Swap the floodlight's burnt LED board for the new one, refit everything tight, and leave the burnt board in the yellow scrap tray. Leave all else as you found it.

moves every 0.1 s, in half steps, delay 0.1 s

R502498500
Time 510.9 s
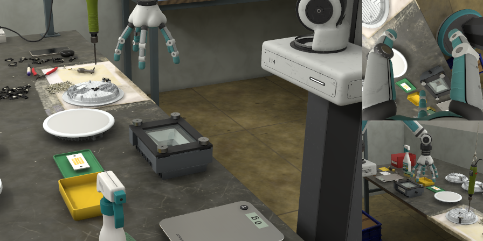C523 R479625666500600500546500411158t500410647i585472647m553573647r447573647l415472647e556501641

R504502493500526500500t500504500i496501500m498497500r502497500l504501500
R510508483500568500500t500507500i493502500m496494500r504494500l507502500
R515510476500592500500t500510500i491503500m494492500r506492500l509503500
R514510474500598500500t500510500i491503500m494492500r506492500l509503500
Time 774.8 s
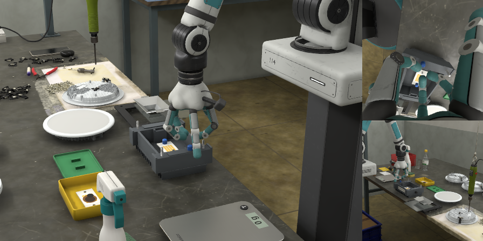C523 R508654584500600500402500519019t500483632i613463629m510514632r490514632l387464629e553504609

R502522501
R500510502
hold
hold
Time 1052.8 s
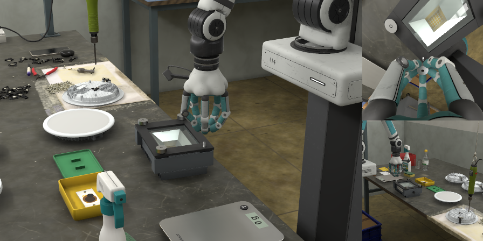C523 R517645584500600500597500524021t500483645i516494645m511515646r489516646l483494646e566498614

Ri490507494r504488494
R499500504
hold
hold
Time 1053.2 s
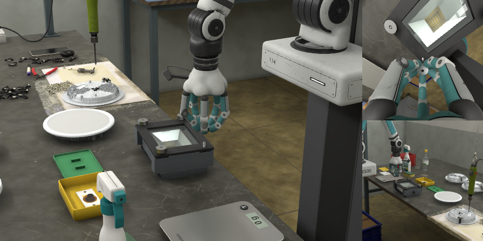C523 R516645585500600500597500524021t500483645i516494645m511515646r489515646l482494646e566498614

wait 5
Rr506488493l511508493
hold
R500502502
R501506504
R501508504
R500508502
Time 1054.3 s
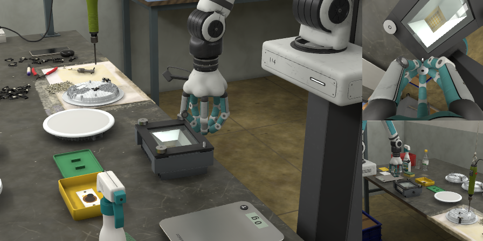C523 R516646585500600500597500524021t500483645i516494645m511515646r489516646l482494646e565498614

R499508502
R499508504
R501508504
R502508501
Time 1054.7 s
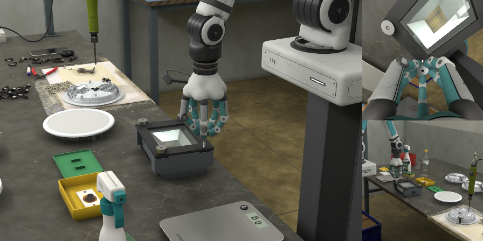C523 R516648585500600500597500524021t500483645i516494645m511515646r489516646l482494646e563499613

R500508502
R500508502
R500508502
R500508502
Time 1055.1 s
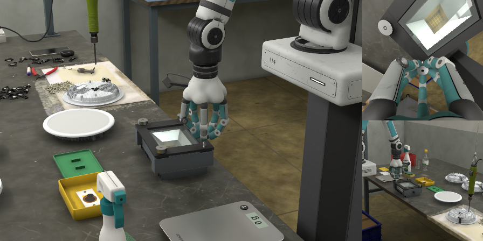C523 R516650585500600500597500524021t500483645i516494645m511515646r489516646l482494646e561500612

R500508502
R500508502
R500508502
R501510504i491507495l511508493
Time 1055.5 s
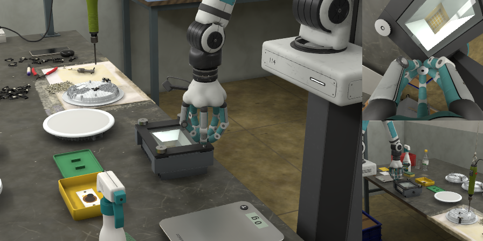C523 R516653585500600500597500524021t500483645i516494645m511515646r489516646l482494646e559501610

R503510503
R502506501
hold
hold
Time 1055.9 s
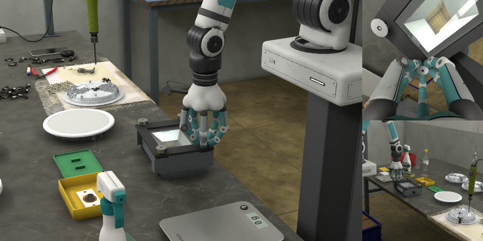C523 R516655585500600500597500524021t500483646i517494646m511515646r489515646l483494646e558502609

R503500503500516500500
R502500501500536500500
R502500501500564500500
R502500501500590500500
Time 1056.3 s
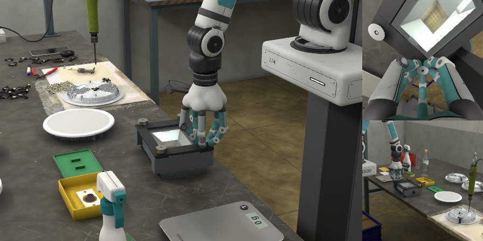C523 R516655585500600500599500511021t500483646i517494646m511515646r489516646l483495646e557502609

R502500501500602500500
R502500501500604500500
R502500501500604500500
R502500501498604500500
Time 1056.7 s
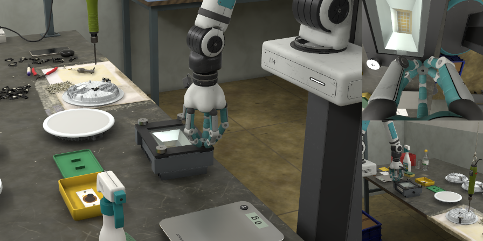C523 R516655585500600500582500443021t500483646i517494646m511515646r489516646l483495646e557502609

R500500502498604500500
R500500502500604500500
R500500502500604500500
R500500500500604500500
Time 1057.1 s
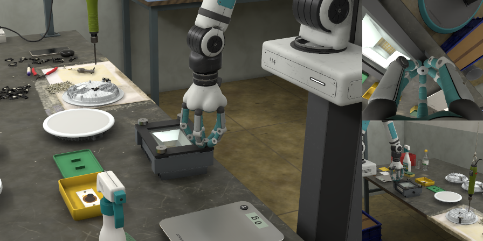C523 R516655585500600500527500404021t500483646i517494646m511515646r489516646l483495646e557502609

R500500500500604500500
R500500502500604500500
R500500502500604500500
R500500502500604500500t500508495i490507494m492489493r504488494l511507494
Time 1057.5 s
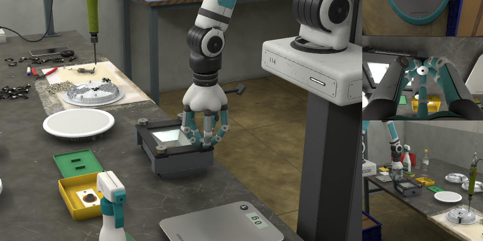C523 R517655585500600500442500418021t500483646i517494646m511515646r489516646l483495646e557502609

R500500502500604500500
R500500502500604500500
R499500502500604500500
R499500502500604500500
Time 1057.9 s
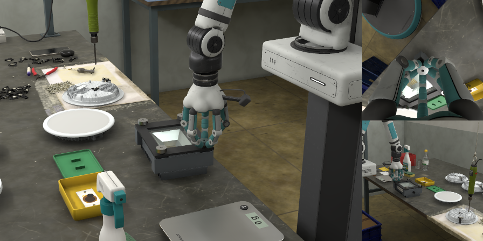C523 R517655585500600500401500484021t500483645i517494646m511515646r489516646l483495646e557502609

R499500502500604500500
R501500504500602500500
R501500504500602500500
R501500504500604500500
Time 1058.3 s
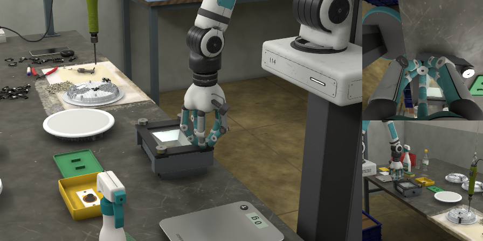C523 R516655585501600500413500550021t500483645i517494646m511515646r489515646l482495646e557502609

R501500504500604500500
R501500504500604500500
R501500504500604500500
R501500504500604500500
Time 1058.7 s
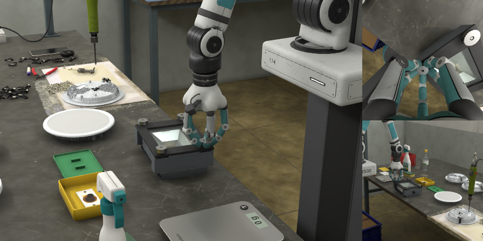C523 R516655585500600500484500599021t500483645i517494646m511515646r489515646l483495646e557502609

R501500504500602500500
R503500503500572500500
R503500503500532500500
hold
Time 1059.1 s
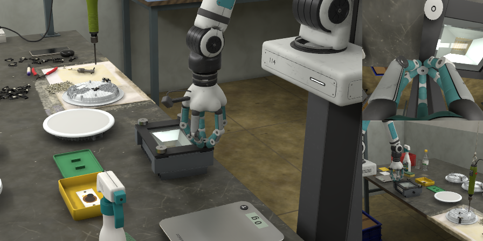C523 R516655585500600500550500586021t500483645i517494646m511515646r489515646l483495646e557502609

hold
R500498502500500500500
hold
hold
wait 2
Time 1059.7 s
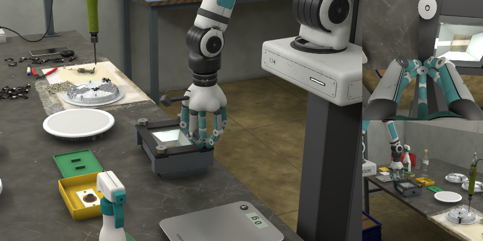C523 R516655585500600500554500584021t500483645i517494646m511515646r489516646l482495646e557502609

R503500503500498500500t500504498i495504497m497494497r503494497l506503497
R503500503500494500500t500499500i499500500m500499500r500499500l501500500
R503500503500486500500i501500500m500501500r500501500l499500500
R503500503500472500500m500501500r499501500
R503500503500440500500t500500499i501500500m501501500l499501500
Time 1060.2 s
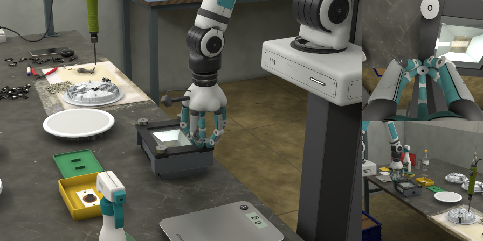C523 R516655585500600500549500587023t500481646i518494646m511516647r488516646l482493647e557502609

R500500502500410500500t500499500r499501500l499501500
R500498502498398500500t500497500i503499500m503502500r498503500l496500500
R500498502498396500500t500497500i503499499m502502500r499502500l497499500
R500498502500396500500t500498500m502503500r499502500l497499500
